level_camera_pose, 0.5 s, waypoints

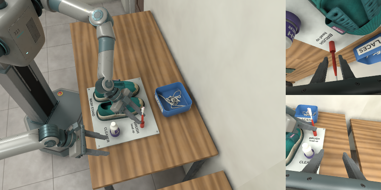R -162 956 378, 69 71 13, 19 0 -98, 66. L -5 1022 553, 65 70 -29, 42 -1 91, 36. Base. Camera 1114, 1 83 56, 100 -1 0
R459739344569571513519500402066 L499756388565570471542499591036 B500500500

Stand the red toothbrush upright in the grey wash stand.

L480734402
